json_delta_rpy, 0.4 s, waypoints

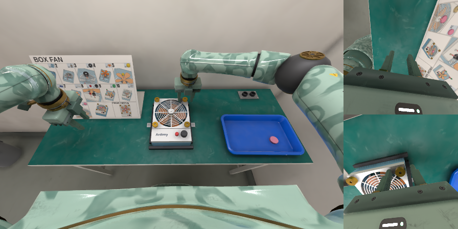R 540 -77 86, 1 0 -100, -1 -100 0, 50. L 389 341 141, 0 0 -100, 100 -7 0, 36. Base. Camera 153 -1 563, 53 -1 -85, -2 -100 0

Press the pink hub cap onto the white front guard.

{"right": {"position": {"x": -2.0, "y": -3.7, "z": 14.9}}, "left": {"position": {"x": -0.2, "y": -0.3, "z": 0.1}, "rotation": {"roll": 0.0, "pitch": -0.1, "yaw": 0.0}}, "base": {"forward": 0.0, "left": -0.1, "turn_left": 0.0}}
